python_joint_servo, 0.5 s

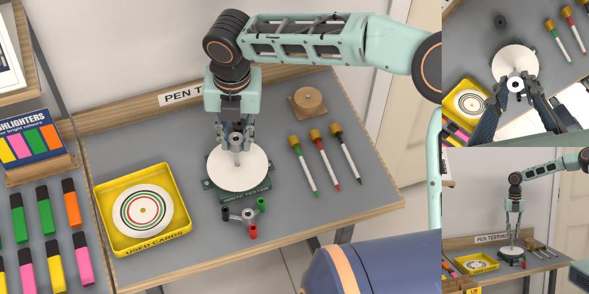R joints 20 50 61 90 -46 68 69, 543 169 130, 0 0 -100, -32 -95 0, 27. Torso joints 309. Base. Camera -150 302 1159, 55 -8 -83, -23 -97 -6
arm.servo_j([0.351, 0.880, 1.060, 1.571, -0.810, 1.184, 1.202])
arm.gripper.move(0.027)
torso.move(0.309)
base.move(0.000, 0.000, 0.000)

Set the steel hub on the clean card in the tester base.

arm.servo_j([0.328, 0.952, 1.002, 1.608, -0.882, 1.091, 1.245])
arm.gripper.move(0.019)
